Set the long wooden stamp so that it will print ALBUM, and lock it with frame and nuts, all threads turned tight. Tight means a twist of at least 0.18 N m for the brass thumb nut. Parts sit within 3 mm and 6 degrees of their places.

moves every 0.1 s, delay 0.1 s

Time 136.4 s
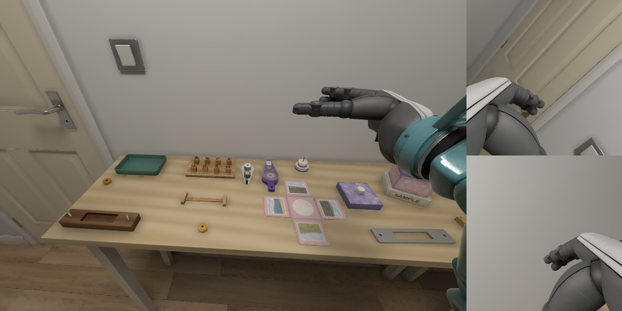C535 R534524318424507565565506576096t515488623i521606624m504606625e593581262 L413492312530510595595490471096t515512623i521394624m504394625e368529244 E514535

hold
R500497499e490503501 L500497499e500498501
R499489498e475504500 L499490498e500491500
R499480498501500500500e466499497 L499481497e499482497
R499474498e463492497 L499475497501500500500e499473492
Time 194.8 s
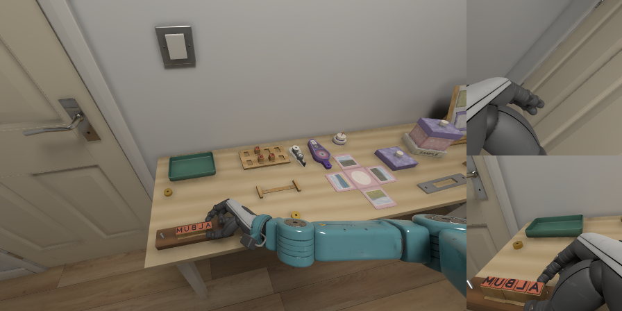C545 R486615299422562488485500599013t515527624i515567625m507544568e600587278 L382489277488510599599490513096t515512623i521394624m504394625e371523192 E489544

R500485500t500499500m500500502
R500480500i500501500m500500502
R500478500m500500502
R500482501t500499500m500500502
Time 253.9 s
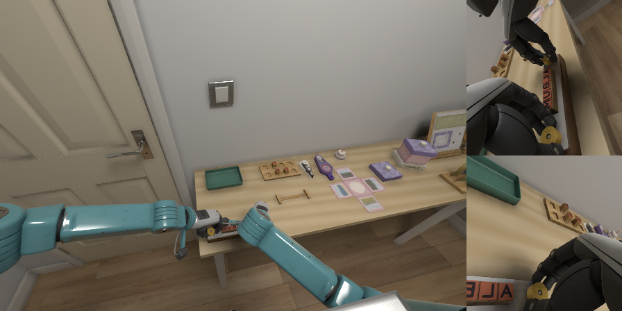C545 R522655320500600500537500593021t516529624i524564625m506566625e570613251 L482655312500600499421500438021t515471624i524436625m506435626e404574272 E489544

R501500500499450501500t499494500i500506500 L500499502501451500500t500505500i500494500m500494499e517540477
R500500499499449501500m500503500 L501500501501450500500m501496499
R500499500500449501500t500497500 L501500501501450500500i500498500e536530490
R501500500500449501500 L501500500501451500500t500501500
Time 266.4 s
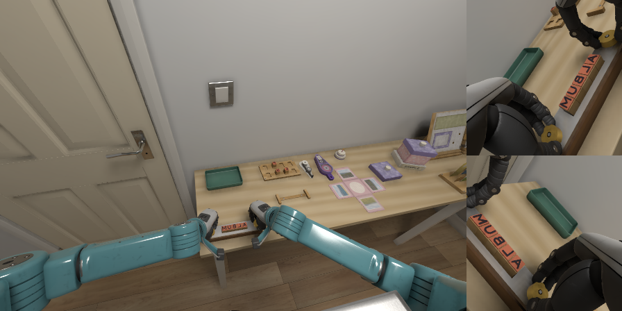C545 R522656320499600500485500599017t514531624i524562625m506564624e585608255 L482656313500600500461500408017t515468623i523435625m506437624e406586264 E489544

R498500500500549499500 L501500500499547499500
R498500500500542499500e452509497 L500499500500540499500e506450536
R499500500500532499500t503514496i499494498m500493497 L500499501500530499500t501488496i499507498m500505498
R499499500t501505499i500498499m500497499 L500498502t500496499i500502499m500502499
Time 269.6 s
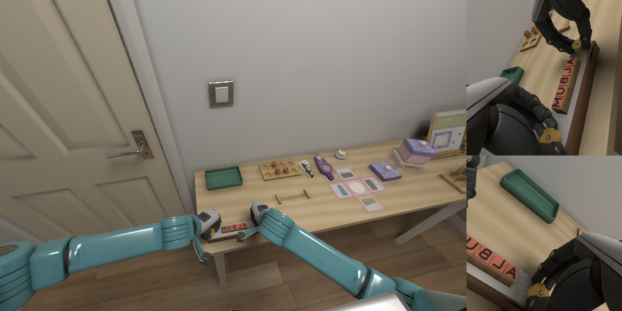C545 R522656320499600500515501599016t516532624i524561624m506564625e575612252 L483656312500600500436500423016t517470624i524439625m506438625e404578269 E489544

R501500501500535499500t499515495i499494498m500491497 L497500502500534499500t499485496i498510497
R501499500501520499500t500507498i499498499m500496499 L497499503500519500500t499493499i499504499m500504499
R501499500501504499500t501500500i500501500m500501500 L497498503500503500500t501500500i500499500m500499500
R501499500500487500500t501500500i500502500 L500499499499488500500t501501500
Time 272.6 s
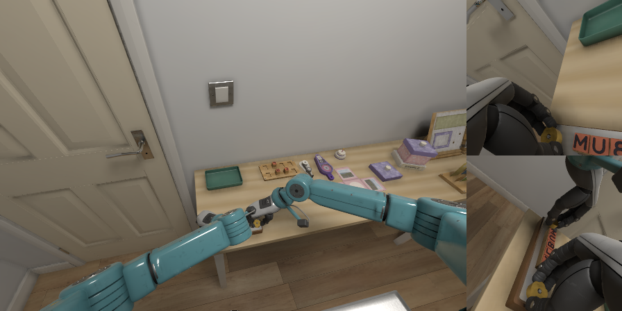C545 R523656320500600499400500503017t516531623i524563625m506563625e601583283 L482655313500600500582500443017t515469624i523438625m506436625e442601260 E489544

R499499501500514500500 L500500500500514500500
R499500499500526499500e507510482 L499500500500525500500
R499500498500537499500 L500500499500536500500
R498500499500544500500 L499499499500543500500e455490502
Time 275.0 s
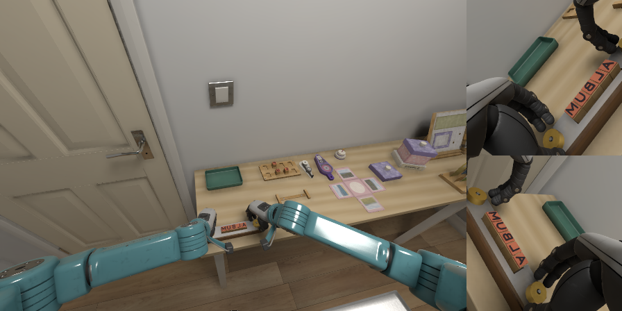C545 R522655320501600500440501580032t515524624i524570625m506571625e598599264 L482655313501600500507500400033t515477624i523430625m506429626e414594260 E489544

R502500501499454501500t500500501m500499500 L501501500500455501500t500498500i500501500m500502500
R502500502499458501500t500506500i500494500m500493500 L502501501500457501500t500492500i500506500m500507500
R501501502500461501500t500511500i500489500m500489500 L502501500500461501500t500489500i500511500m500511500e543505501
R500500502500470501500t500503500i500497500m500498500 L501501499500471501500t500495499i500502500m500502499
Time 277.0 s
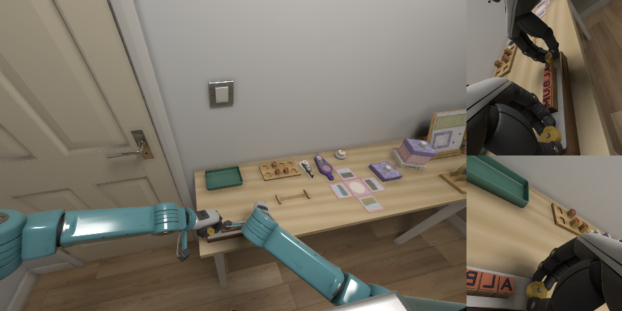C545 R522656320499600500545501589018t515532623i524565624m506565624e569613252 L482656313500600500414500449018t515469624i523436625m506436625e406569275 E489544

R500498500501505500500t499500500i500501500m501500500 L500498501500503500500t500501500i500499500m500499500
R500498500500488499500t499499500m500501500 L502498499500488500500i500499500
R500498500500474499500t500499500i500502500m500502500 L502498498500475500500t500502500i500498500m500498500
R500499499500463500500t500498500i500502500m500502500e544488508 L501499500500464500500t500501500i500497500m500498500e496542470
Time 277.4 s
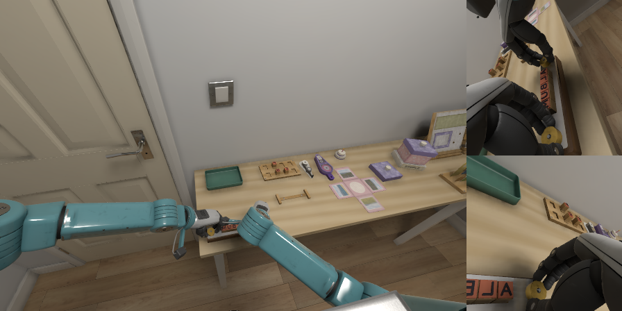C545 R522655321500600500533500594021t514530624i524567625m506567625e573612253 L482655313500600500422500438022t515471624i523434625m506434625e404574271 E489544

R501500499500456501500t500497500i500503500m500503500 L500500501500456500500t500503500i500496500m500496500
R501500499500453501500m500503500 L500500502501452500500t500503500i500498500
R500500499500452500500i500501500 L500500501501451500500t500504500i500498500e526534484
R500500500499452500500t501497500m500501500 L501499500501451500500t500504500
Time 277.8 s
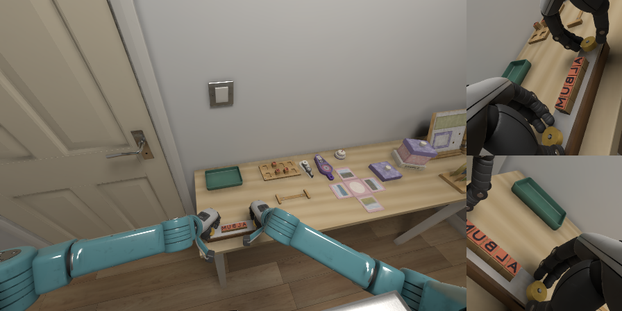C545 R522655320500600501466500594027t514528624i524569625m506570625e594603260 L482655313501600500478500403028t515474624i523431625m506430625e410591261 E489544

R501500501499452501500t501496500i500501500 L501499501501451501500m500499500
R502500501499453501500t501496501 L501501501500453501500e544521496
R502501501499455500500 L501501500500455501500
R502501502499457500500t500504501i500496501m500496501 L501501500500457501500t500495500i500503500m500506500
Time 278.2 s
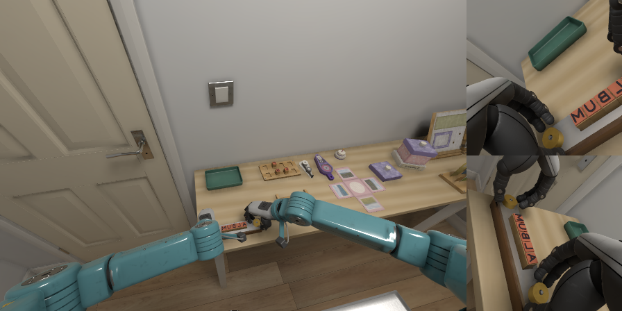C545 R522655320501600500413501550032t515523624i524570625m506570625e604589275 L482655314500600500545500411032t515477624i523430625m506429625e427600259 E489544

R501500502499461501500t500511500i500490500m500490500 L501501500500460500500t500489500i500509500m500511500e542506500
R500500502500469501500t500508500i500492501m500492501 L501501499500469500500i500510500
R500500501500480501500t501503499i499501500m500500499 L500501499500480501500t500498500i500500501m500501500
R500500500500489500500t501508497i499501499m500500498 L500501499500490501500t501493498i500499500m500503498e510497504
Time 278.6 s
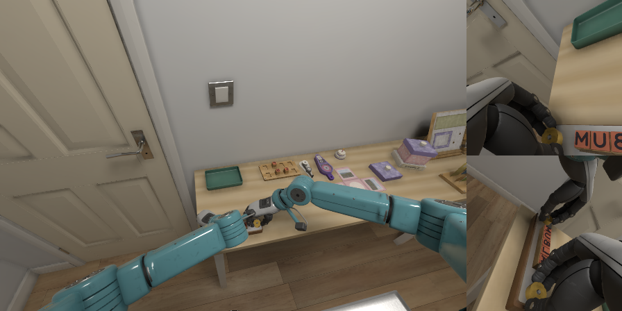C545 R523655320500600500400500507020t516529625i524564626m506565626e602583283 L482655313500600500581500441019t515471625i524437625m506436626e441601259 E489544

Rt501514494i498497497m500497496 Lt502486495i499503498m500506496
Rt500513495m500495497 Lt502484494i499506497m500508495
Rt500514496i499492498m500491498 L500500500500500500500t502483495i499509498m500512496
Rt499509498i500494499m500493499 Li499508498
Ri500495499 Lm499512496
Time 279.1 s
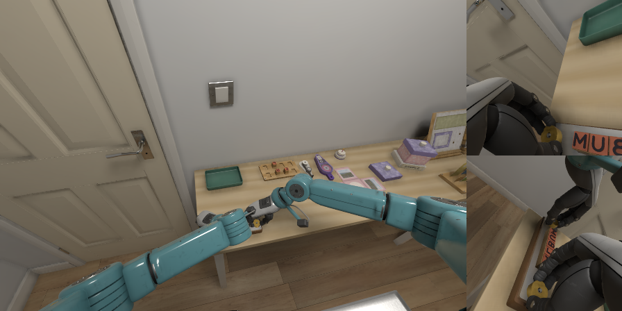C545 R523656320500600500400500503018t516532623i523565624m507565624e601583284 L482656313500600500582500443017t516468623i524436625m507435625e442601260 E489544

hold
R500500500500501500500t500511497 L501500500500501500500
R500500500500506500500 L501500500500506500500
R500500500500513500500 L501500500500514500500
R499500499499525500500e507510483 L500499500500525500500
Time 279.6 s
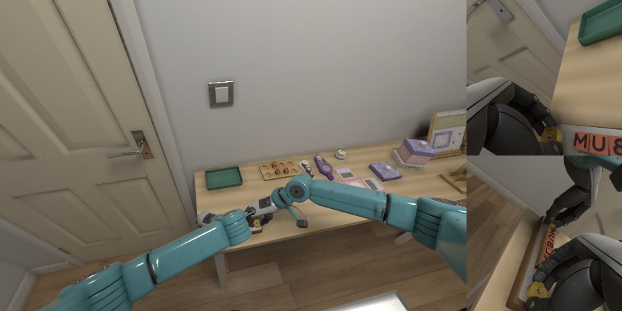C545 R523656320500600500400500509018t515531624i524564624m507565625e602583283 L482656313499600500578500438017t516468624i524437625m506436625e439601259 E489544

R499500499500536500500 L500499500500536499500
R499500499500543500500t501513496 L499500500500543499500t499489497i499504499m500508497e455490503
R498500499500547500500t502515495i499495499m499493497e492533463 L500500499500546500500
R498500500501549500500t502517495m499492497 L499500499500547500500t498489497
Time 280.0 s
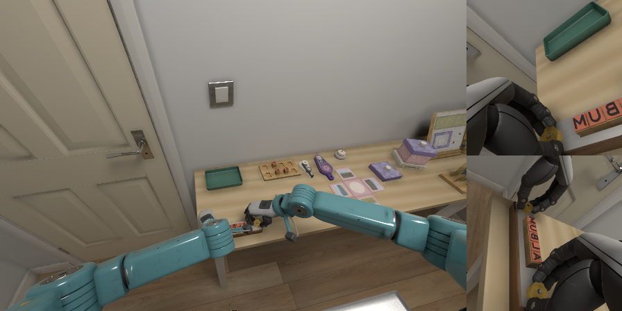C545 R522656320500600499419501559018t514531624i524563624m507565625e603593270 L482656313500600500534500406017t517468624i523437625m506436625e422597261 E489544

R499500500501550500500t503517495i499495499 L499500499500548499500i500504499e459476505
R499500501501550500500 L500500499500548499500
R499500501500550500500t503517495i499493498m500491497 L500500500499548500500t499487496i500505499
R499500500500549500500 L500500500499548500500t499488496i499504499e480462521
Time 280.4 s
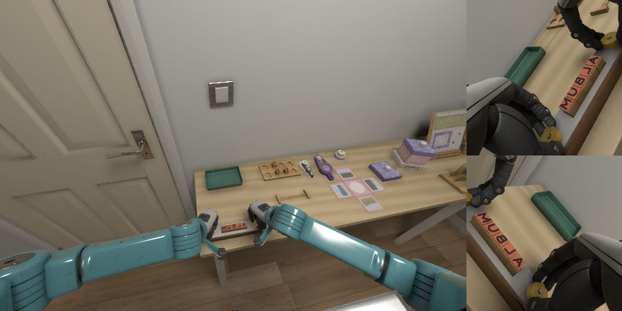C545 R522656321499600500479500598017t514532624i524564625m506565625e587607256 L482656313500600500464500407017t516469624i524437625m506436625e407586264 E489544

R499500500500548499500 L500500500500547499500t499489496
R499500500500542499500e452512494 L500500500500541499500t499487496i499504499m500509497
R500500499500533499500t503513496i499495499m500492498e466505503 L500499501500531499500t499489497m500507497
R500499499t501505499i500498500m500497499 L500499502t500496499i500502500m500503499
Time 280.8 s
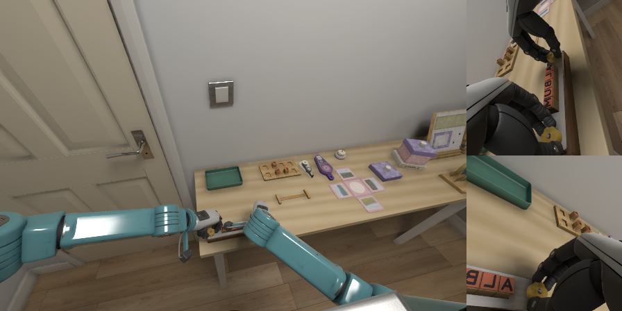C545 R522656321499600500543500590017t514532624i524563625m506565625e569613253 L482656313500600500415500447017t516469624i523437625m506436625e406567276 E489544

R500499500500501499500t500499500i500501500m500501500 L500498501499500500500t500501500i500499500m500499500
R500499500500485500500t499499500 L502498498499486500500t500501500m500499500
R500499499500472500500t500499500i500502500m500502500 L502499498500473500500t500502500i500498500m500498500
R501499499500461500500t500498500i500502500m500502500e545488508 L500499500500462500500t500502500i500497500m500498500e496545468
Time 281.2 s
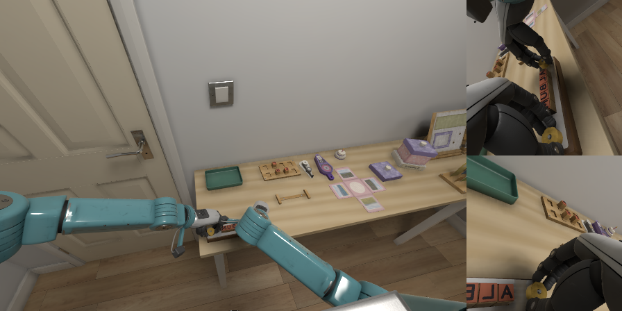C545 R522655321499600500537500593021t514530624i524565625m506567625e574612253 L482655313500600499419500441021t516471624i523436625m506434626e404574271 E489544

R501500499500455500500t500494500i500505500m500505500 L499499502501454500500t500505500i500494500m500495500
R501500500500452500500t500493500i500505500 L500500502501451501500t500505500m500495499e518539478
R501500500499451500500m500502500 L501500501501451501500m500497499
R501499500499451501500t501497500 L501500501501451500500t500502500m500499500e535528491
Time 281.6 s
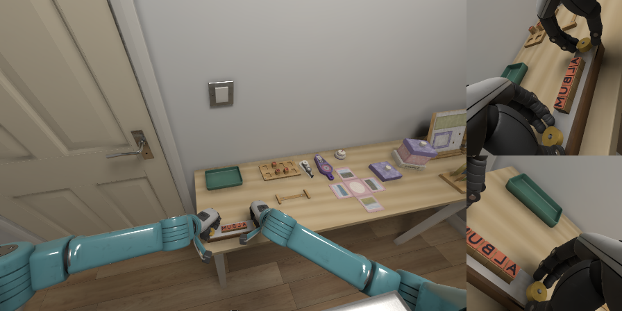C545 R522655320500600500471500596031t514525624i524570625m506571625e595602261 L482655313500600500472500404031t515475624i523430625m506429625e411591262 E489544

R501500500499452501500 L500500501501451500500
R501501500499453501500 L501500501501453500500
R501501501499455500500t500501500i500499500m501499500 L501501500500455501500t500499500m500501500e546516498
R502500502500458500500t500507500i500494500m501493500 L501501500500458501500t500494500i500506500m500507500
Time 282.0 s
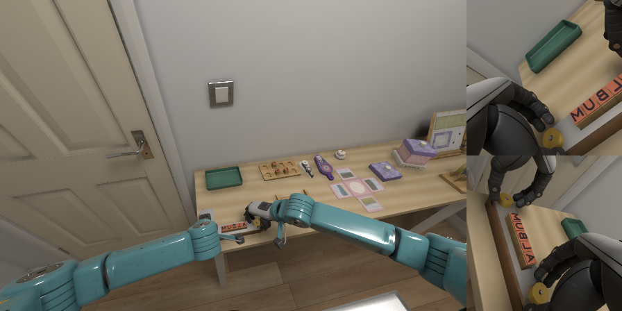C545 R522656320501600500416501554033t515523624i524571625m506571625e604588276 L482655313501600500541500409032t515476624i523430625m506429625e428600259 E489544

R502500502500461501500t500511500i500489500m500489500 L501501500500461501500t500489500i500511500m500512500
R501500502499471501500t500504500i499499500m500498500 L501501499500471501500t500496500i500501500m500502500
R500500501499482501500t501507498i499498499m499497498 L501500500500483500500t501491498i500503499m500503498
R499500500500495500500t501513495i499497498m500495496 L500500500500496500500t502484495i499505498m500506496
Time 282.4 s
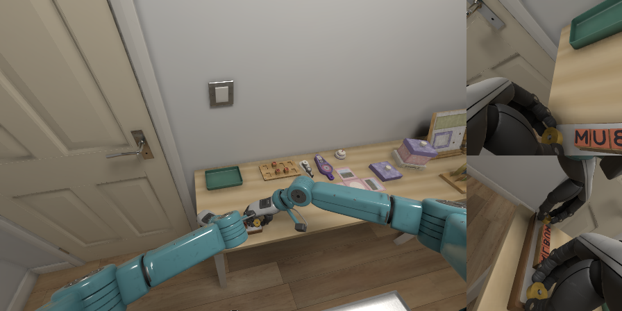C545 R523655320500600500400500508021t515529625i524565625m506566626e602582284 L482655313500600500579500439021t515471625i524435625m506435626e441601259 E489544

R499500500500507500500t501516495i499494498m500493497 L500500500500507501500t502483494i499508497m500508496
R499500499500521500500t501516495i499492498m500491497 L500500500500521500500t502483495i499509498m500509497e478497502
R499500499500533500500t500514496 L500500500500534500500i499510497
R499500499500540500500t501512496i499495499m499492497 L500500499500542500500t501485495m500509497
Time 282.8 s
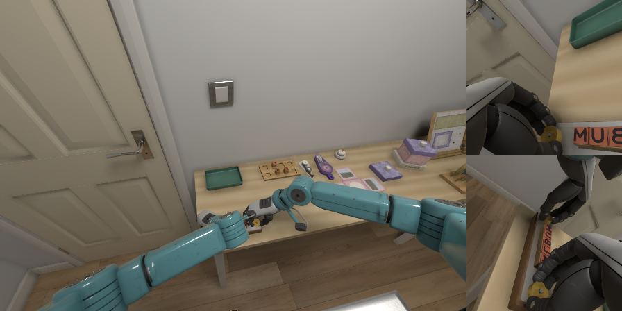C545 R522656320500600500403500526017t515532623i524563624m507565625e604584280 L482656313500600500567500426017t516468624i524435625m506436625e433600259 E489544

R499500499500544500500 L500500499500545499500e454487503
R499500500500546500500t502514496i499495499m500491497 L500500499500546499500
R499500501501547500500t503516495m500491497 L499500499500546500500
R499500501501547500500 L499500499500546500500e463475507
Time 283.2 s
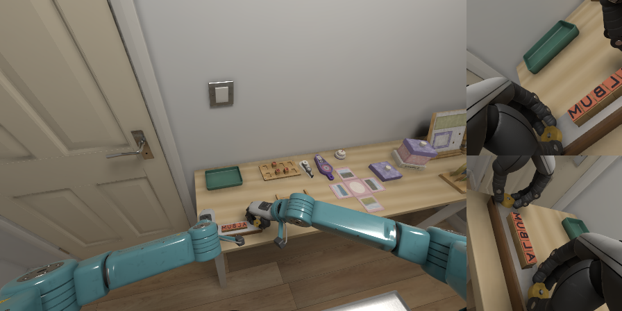C545 R522656320500600499438501579017t514532623i523563625m506565625e600597267 L482656313500600501506501400017t516468624i525436625m506436625e415594260 E489544

R499500500500546500500t503517495i499493498m499490497 L499500500499546499500
R500500501500546499500 L500500500499546499500
R500500500500546499500 L500500500499546500500e485461524
R500500500500541499500 L500500500500541500500
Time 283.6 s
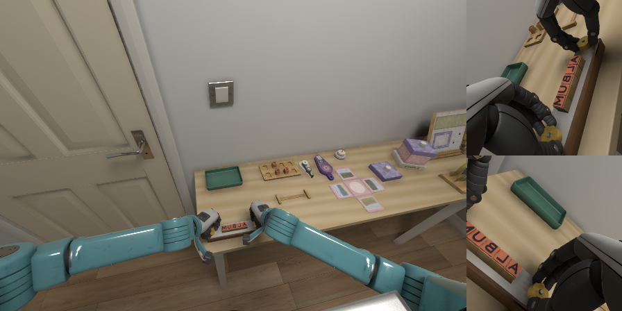C545 R522656320499600500502500600017t513532624i523562625m506565625e583609257 L482656313500600500441500419017t516468624i525436625m506436625e404580268 E489544

R500500500500533499500t504515495i499495498 L499500501500533499500t500486496i498508498m500508498
R500499500500519499500t503507498i500499499m500496498 L499499501500518499500t500494498i499504499m500503499
R500499499500504499500t501500500i500501500m499500500 L499498501500503500500t500501500i500500499m500500499
R501498500500489500500t502499500i500502501m500501500 L501499499499488501500i500499500m500499500
